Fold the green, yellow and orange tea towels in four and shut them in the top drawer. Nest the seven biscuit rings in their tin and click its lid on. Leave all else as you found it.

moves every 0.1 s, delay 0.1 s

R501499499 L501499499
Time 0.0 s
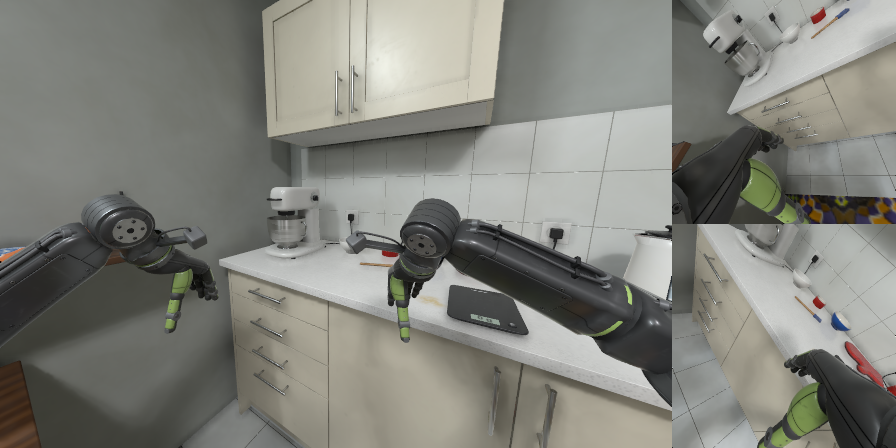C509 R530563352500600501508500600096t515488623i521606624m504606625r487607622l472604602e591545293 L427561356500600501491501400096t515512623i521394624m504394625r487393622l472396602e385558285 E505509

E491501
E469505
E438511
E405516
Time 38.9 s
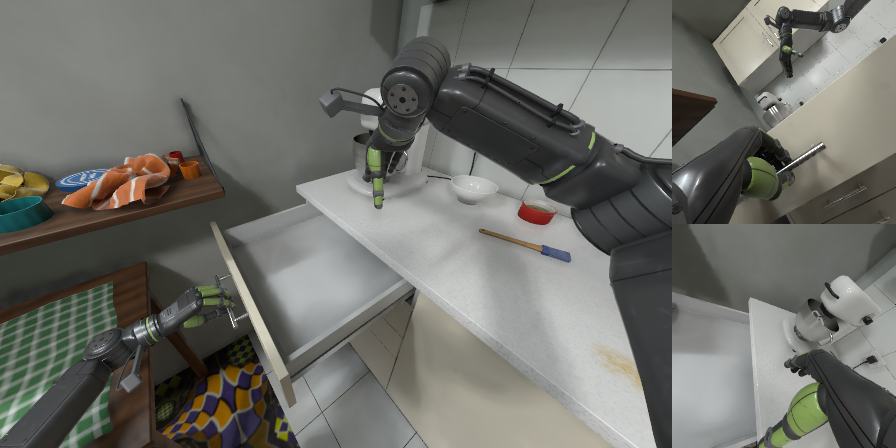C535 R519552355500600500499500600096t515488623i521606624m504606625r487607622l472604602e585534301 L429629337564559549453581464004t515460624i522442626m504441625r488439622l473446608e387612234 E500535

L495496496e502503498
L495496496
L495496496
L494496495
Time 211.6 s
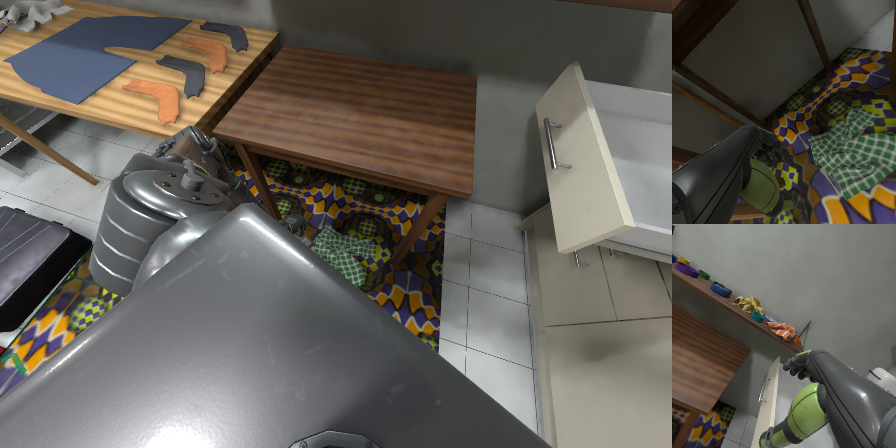C562 R597522287506590543533458584090t515494624i521599625m504599625r487600622l472598606e623535196 L466702346500600500465500406046t515484624i521423626m504423626r487423622l472421609e427585333 E540562

R500518499e500519500 L500517500e499519500
R500519500e500520500 L500519500e500520500
R501520500e500521500 L500520499e500521500
R501520500e500521500 L501520499e500521500
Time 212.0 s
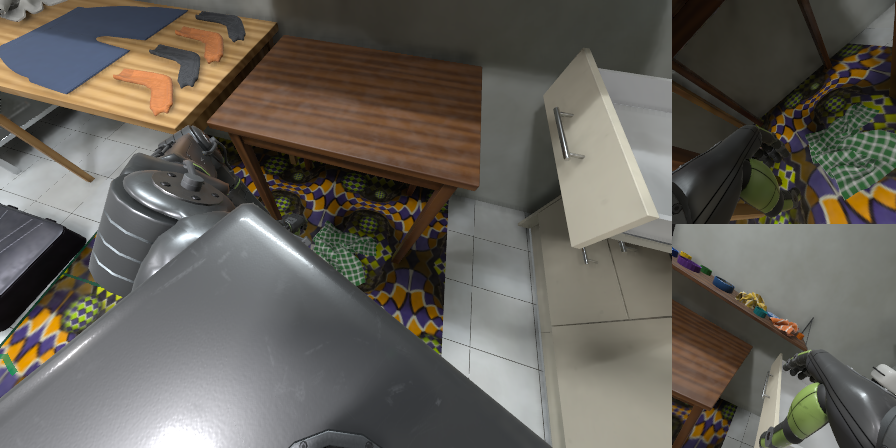C562 R597522287506590543533458584090t515494624i521599625m504599625r487600622l472598606e623536196 L466701346500600500465500406046t515484624i521423626m504423626r487423622l472421609e427586333 E540562

R500521499e500521500 L500521500e500521500
R500520499e500521500 L500520500e500520500
R500520499e500521500 L500519499e500520500
R500519500e500520500 L500519500e500520500
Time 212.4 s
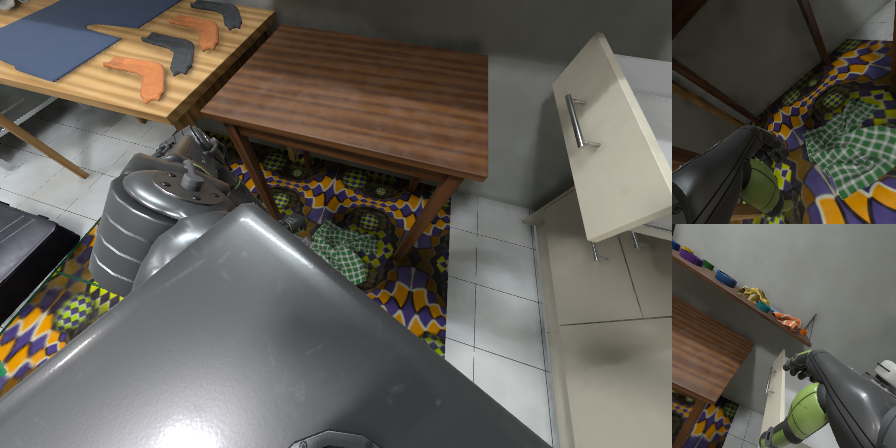C562 R597522287506590543533458584090t515494624i521599625m504599625r487600622l472598606e623535196 L466702346501600500465500406046t515484624i521423626m504423626r487423622l472421609e427585333 E540562

R500520500e500520500 L500520500e500520500
R501519500e500520500 L500519500e500520500
R501519499e500520500 L500518500e500519500
R500518499e500519500 L500517500e499518500
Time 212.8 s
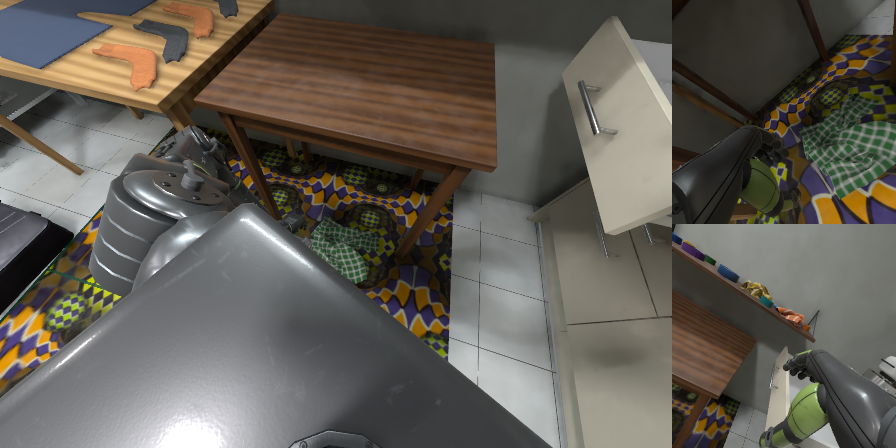C562 R597522287506590543533458584090t515494624i521599625m504599625r487600622l472598606e623535196 L466702346501600500465500406046t515484624i521423626m504423626r487423622l472421609e427585333 E540562

R500516500e500517501 L500515500e498517501
R500511500e499514502 L500511500e497513501
R500507500e500510502 L500507500e498509501
L500503500
